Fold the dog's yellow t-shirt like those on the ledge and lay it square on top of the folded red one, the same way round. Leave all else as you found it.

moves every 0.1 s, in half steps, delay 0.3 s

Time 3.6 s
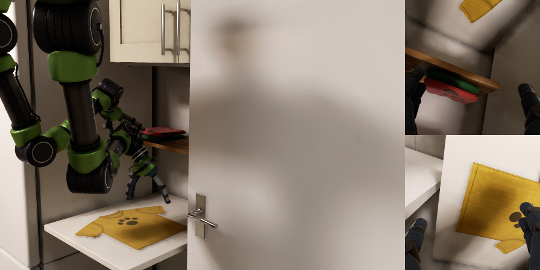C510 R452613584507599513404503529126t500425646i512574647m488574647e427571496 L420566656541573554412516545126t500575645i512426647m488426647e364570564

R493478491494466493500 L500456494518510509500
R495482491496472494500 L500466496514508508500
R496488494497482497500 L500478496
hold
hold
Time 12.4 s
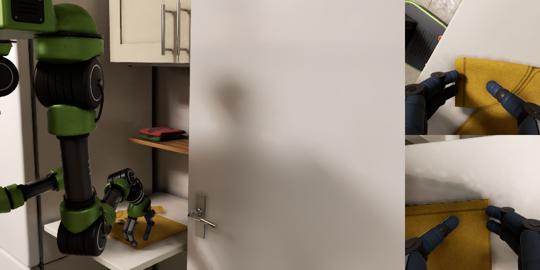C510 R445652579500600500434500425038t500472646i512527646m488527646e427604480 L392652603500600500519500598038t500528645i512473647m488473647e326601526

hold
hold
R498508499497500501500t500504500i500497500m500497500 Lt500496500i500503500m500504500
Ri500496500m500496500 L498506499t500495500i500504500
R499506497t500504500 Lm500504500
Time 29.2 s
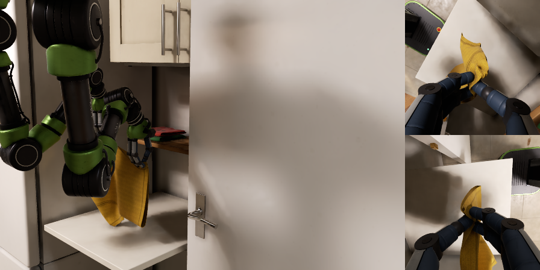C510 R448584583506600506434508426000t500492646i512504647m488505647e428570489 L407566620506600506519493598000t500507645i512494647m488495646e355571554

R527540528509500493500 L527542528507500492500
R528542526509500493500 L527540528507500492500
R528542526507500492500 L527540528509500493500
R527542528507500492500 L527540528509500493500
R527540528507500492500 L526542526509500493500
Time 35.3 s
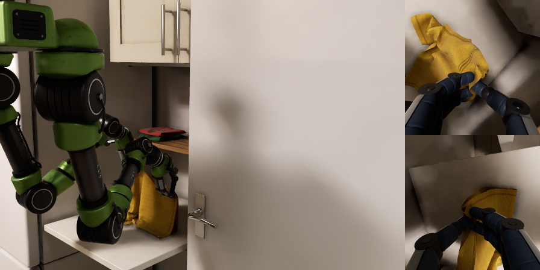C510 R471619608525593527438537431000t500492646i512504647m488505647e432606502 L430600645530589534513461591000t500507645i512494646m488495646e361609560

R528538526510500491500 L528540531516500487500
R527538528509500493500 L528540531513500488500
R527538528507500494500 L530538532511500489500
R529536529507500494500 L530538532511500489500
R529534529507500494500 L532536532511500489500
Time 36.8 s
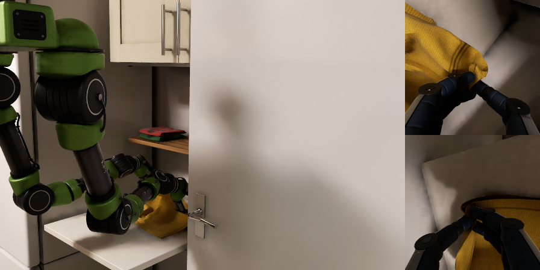C510 R488642628537583541444555438000t500493646i512504647m488505647e437602510 L449625667549567555500437578000t500507645i512494646m488495646e362608561

hold
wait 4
R502500501 L504504501
R505502504 L508510507
R510504508497500503500 L516518515497500501500
R513506512 L521524522497500503500
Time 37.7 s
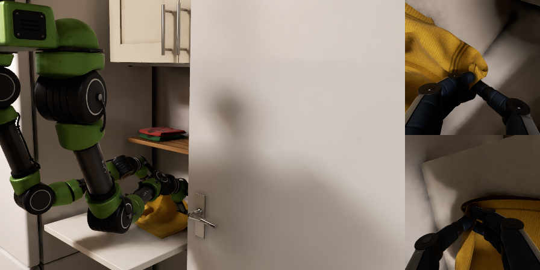C510 R489642628537583541444555438000t500493646i512504647m488505647e437602510 L450625668550567555500436577000t500507645i512494646m488495646e362608561

R514508512494500504500 L524530527496498505500
R514508514494500504500 L527532528
R514508512493500506500 L527532528497500503500
R514508514495500507500 L528532526497500503500
R514508512495500507500 L527530528497500503500
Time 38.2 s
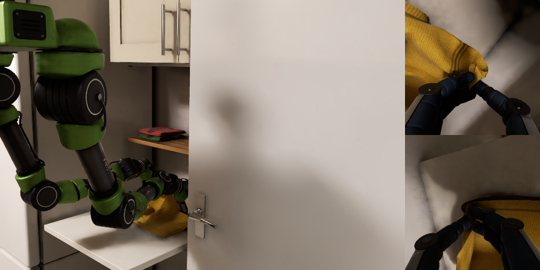C510 R491644631535585538443552436000t500493646i512504647m488505647e439599515 L454631673548569554501438579000t500507645i512494646m488495646e367606566

R514508512496500505500 L527532528496500505500
R514508512493500506500 L527532528493500506500
R512508513493500506500 L527530530493500508500
R512506513493500508500 L527530530491500507500
R513506512493500506500 L527530530490500509500
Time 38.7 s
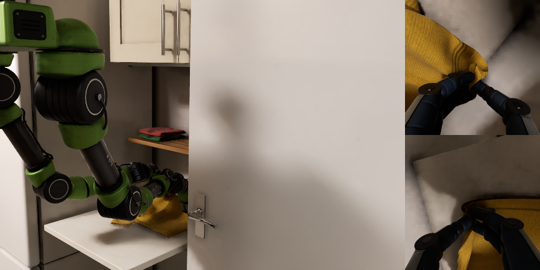C510 R495646634531588535441547434000t500493646i512504647m488505647e442595521 L460638680546572552503441580000t500507645i512494646m488495646e374601574

R511506511493500506500 L526530528490500509500
R510506508493500506500 L526528526490500509500
R509504506493500506500 L521522522493500508500
R507504503 L516516515493500506500
L508508507
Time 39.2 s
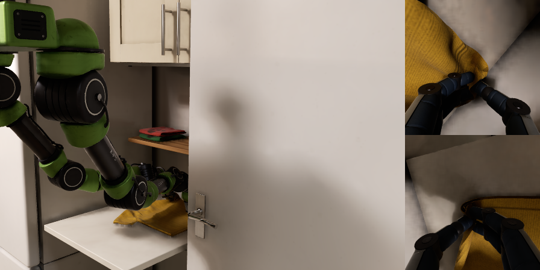C510 R497649638527592530439540432000t500493646i512504647m488505647e445590527 L466646686541579546507447585000t500507645i512494646m488495646e383593584

hold
hold
hold
hold
hold
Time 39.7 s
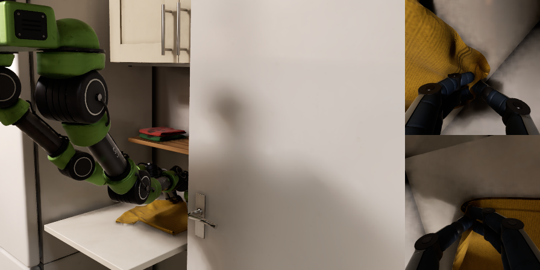C510 R498649638525593528438538431000t500493646i512504647m488505647e446587529 L468649689539581543508450586000t500507645i512494646m488495646e388587589

hold
L497494497
hold
hold
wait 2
R501496498t500521488i500484491m500484491 L499494497t500479488i500516492m500515492
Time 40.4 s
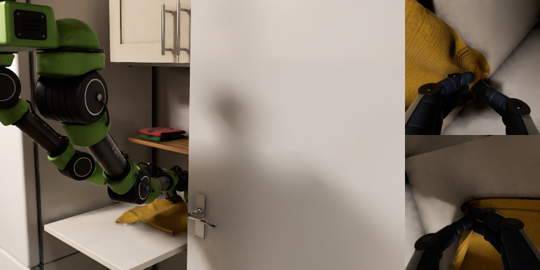C510 R498649638525593528438538431000t500493646i512504647m488505647e446587529 L468648689539581544508450586000t500507645i512494646m488495646e388587589

Rt500505495i500499496m500499496 Lt500495495i500501497m500500497
R501494498t500486499i500517499m500516499 L501492498t500514500i500485500m500484500
R501494498t500479501i500522500m500519500 L501492498t500521501i500480501m500480501
Rt500478502i500521501m500521501 L501492498t500522501i500480501m500479501
R500494500t500489501i500511501m500512501 L499492497t500511501i500489501m500488501
R500494500t500497500m500505500 L499492497t500503500i500496500m500495500
L498492499
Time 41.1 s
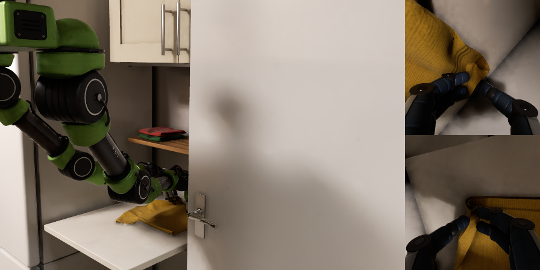C510 R498649639525593528438538431025t500478645i512520646m488519646e446587530 L469648689539581544508450586025t500522645i512480647m488480646e388587589

R501494498
R501494498 L500492500
hold
hold
hold
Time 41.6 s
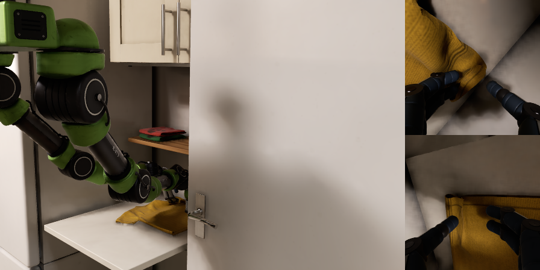C510 R498648639525593528438538431039t500471645i512527647m488527646e446587530 L469647689539581544508450586039t500529645i512473647m488472646e388587589

hold
R495492491499500502500t500504500i500496500m500496500 L488490487
R489486485t500506499i500495499 L478482474m500501500
R482478475497500503500t500503500i500497500m500498500 L462472456499500502500
R474472468494498504500t500507498i500494499m500495499 L452466444
R469470464493498506500t500499500i500500501m500499500 L443464434497500503500
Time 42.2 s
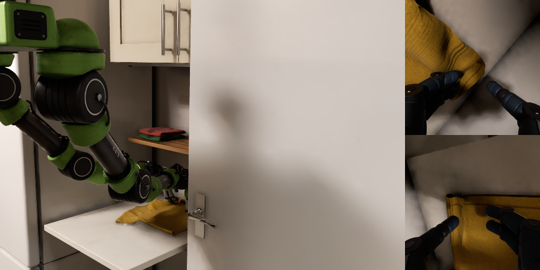C510 R498647638525593527438537431033t500475645i512525647m488524646e446588529 L468646688539581544508450586039t500528645i512473647m488473646e386589587

R466474462493500506500i500501500 L440468430497500503500
R466480461493500508500t500497501 L438474430493500506500
R466486461490500509500 L438482430487500510500
R464488460489500511500m500501500 L438488430481500516500
R463490459487500512500 L439490428477500521500
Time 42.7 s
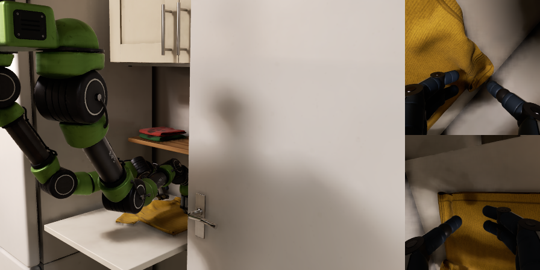C510 R492642631521595523437531429030t500476645i512523647m488522646e443594523 L456639675537583542509452587038t500528645i512473647m488473646e373602574

R463492457487500512500 L439492428475502524500
R462494456486500514500 L439492426472502526500
R462496456486500514500 L439494428472500526500
R463498457484500513500 L439496428472500526500
R463500457487500512500 L439502428475500524500
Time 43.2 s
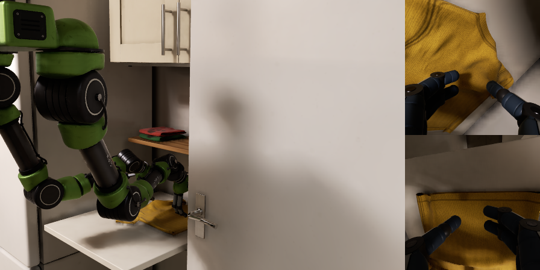C510 R484640622513598515435519427031t500475645i512523646m488523646e441597518 L442637659525593527515469594038t500528645i512473647m488473646e366606566

R465504458487500512500 L440510430476500523500
R465510458489500511500 L441520433477500519500
R468516461490500509500 L446526437480498518500
R472516467491500507500 L454526447482500517500
R480512475493500506500 L467522459487500512500
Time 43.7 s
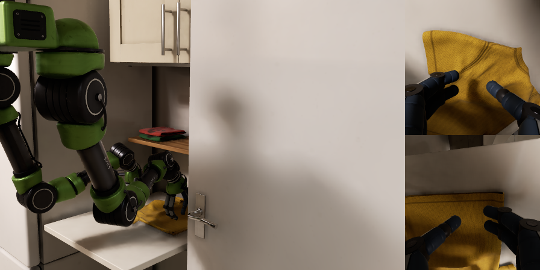C510 R476641613504600504434506425031t500475645i512523646m488523646e439599515 L429639644508599509519489598038t500528645i512473647m488473646e362608562

R487508484 L480512475491500507500
hold
L497500497
hold
R501498498
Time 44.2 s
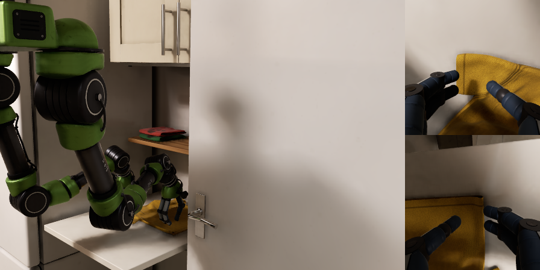C510 R471644608500600500434500425031t500475645i512523646m488523646e438601512 L422643635500600500519500598038t500528645i512473647m488473646e359609559

hold
hold
L501500498
R501498498
hold
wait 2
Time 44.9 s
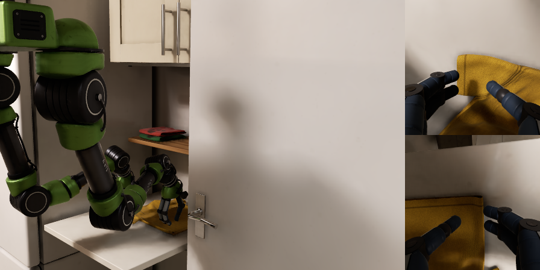C510 R472644608500600500434500425031t500475645i512523646m488523646e438601512 L422644636500600499519501598038t500528645i512473647m488473646e359609559

R499504497 L499504497
R499510497 L499510497
R500518496501500498500 L499520497
R500524496503500497500 L500526496
R498528495 L500530496
R498532495503500497500 L500530496
R500530496 L499530497
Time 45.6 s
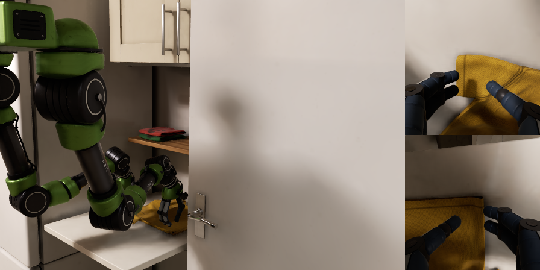C510 R472646608501600500434501425031t500475645i512523646m488523646e437601511 L422646636500600499519500598038t500528645i512473647m488473646e359609558

R500530496 L499528497
R499524497 L499522497
R499518497 L498516499
R499510497
hold
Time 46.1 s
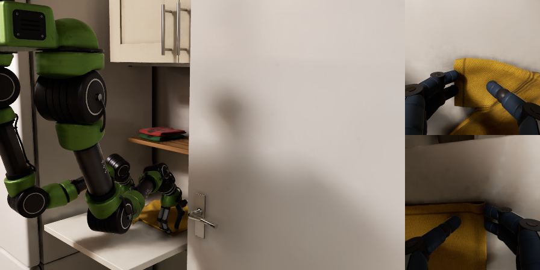C510 R472653608502600502434503425031t500475645i512523646m488523646e437602510 L422653635500600499519501598038t500528645i512473647m488473646e358610557

hold
R501506498500500500500t500504501i500497501m500497501 Lt500496500i500504500m500504500
Rt500504500i500496500 Lt500495500
Rt500505500m500496500 Li500505500m500504500
Rt500506500i500495500m500495500 Lt500495500i500504500m500504500
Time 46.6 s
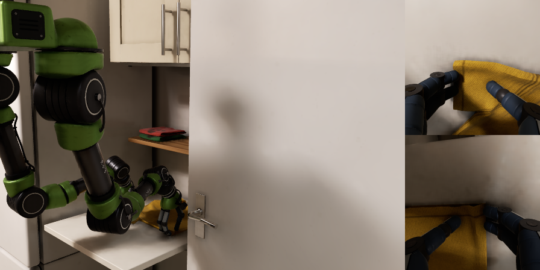C510 R472654608502600502434503425030t500476645i512523646m488523646e437602510 L422653635501600500519500598037t500528645i512473646m488474646e358610557

Ri500496500 Lt500496500i500504500m500504500
Rt500505500i500496500m500495500 Lt500496500i500504500m500504500
Rt500505500i500495500m500495500 Lt500496500i500504500m500504500
Rt500505500i500495500m500495500 Lt500496501i500504501m500504501
Rt500505500i500495500m500495500 Lt500496501m500504501
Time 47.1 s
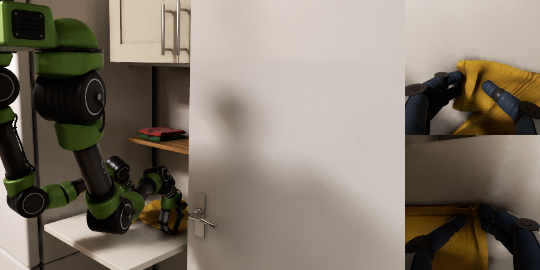C510 R472654608502600503434504425018t500483646i512517646m488518647e437602510 L422654635501600500519500598024t500521645i512480646m488480646e358610557

Rt500505500i500495500m500495500 Lt500495500i500504500m500504500
Rt500505500i500495500m500495500 Lt500494500i500505500m500505500
Rt500499500i500495500m500495500 L499506497t500494500i500505500m500505500
Rt500498500i500495500m500495500 Lt500495500i500504500m500505500
Ri500494500m500494500 Lt500495500i500505500m500505500
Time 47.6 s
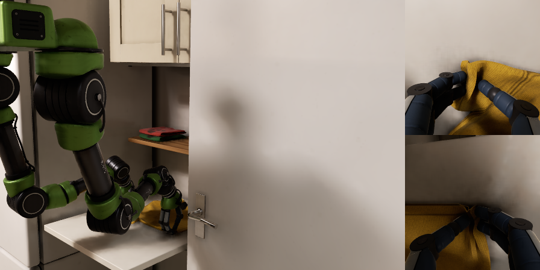C510 R472654608503600503434504425005t500489645i512510647m488512647e437602510 L422653635501600500519500598012t500515646i512485646m488486647e358610557

Ri500494500m500494500 Lt500495500i500505500m500505500
Ri500494500m500494500 Lt500495500i500505500m500505500
Rm500494499 Lt500495500i500505500m500505500
Rt500505499i500495498m500495498 L499506497t500499500i500505500m500506500
Rt500514494i500488494m500489494 Li500506499m500507499
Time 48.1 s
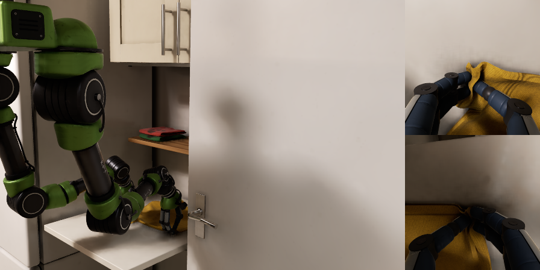C510 R471654608502600503434504425001t500487645i512504647m488506647e437602510 L422653635501600500519500598000t500509646i512491647m488492647e358610557

Rt500522489i500482490m500483491 Li500507499m500505499
Rt500524487i500481489m500482490 Lt500499499i500507499m500502499
Rt500523488 Lt500492497i500505498m500506497
Rm500484491 Lt500483492i500511494m500513494
Lt500475486i500517490m500519490
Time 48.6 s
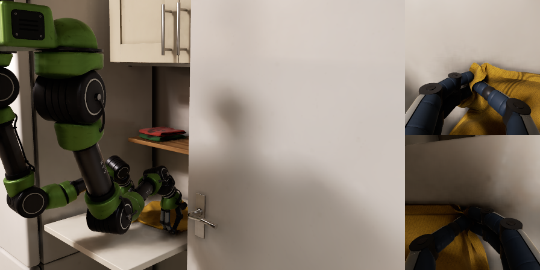C510 R472654608502600503434504425000t500489644i512502647m488502646e437602510 L422653635501600500519500598000t500510647i512494648m488494648e358610557

Lt500474485i500519490m500521489
Li500519490
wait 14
R498496495 L495496496
R493486491 L492486493
R489480485 L487480484
R482478475 L479478477
R475484466 L473482465
R470490458 L467488459
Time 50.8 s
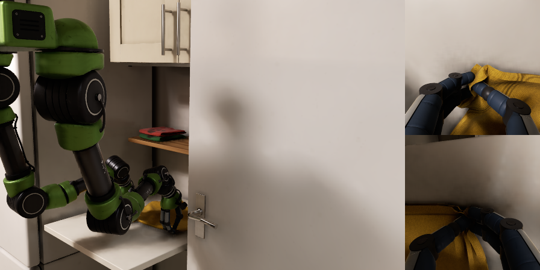C510 R471653607502600502434503425000t500489644i512502647m488502646e436603509 L421652635500600499519501598000t500508646i512495647m488495647e357610557

R466494452 L465492453
R463496446 L462496450
R462498444 L460498445
R463498442 L460498445
R462498444 L460498445
